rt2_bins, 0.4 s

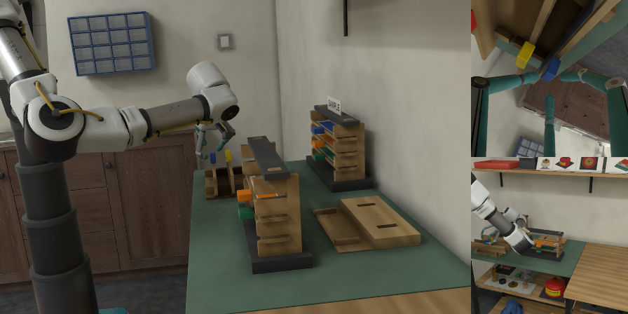R 459 40 915, -4 71 -71, -100 -4 3, 36, tips 0 -24 200, 21 12 199, -21 12 199. Base. Camera 475 -1205 1215, 4 97 -26, 99 -7 -8

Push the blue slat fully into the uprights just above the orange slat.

0 128 128 120 128 128 128 203 128 128 128 128 128 128 128 128 128 128 128 128
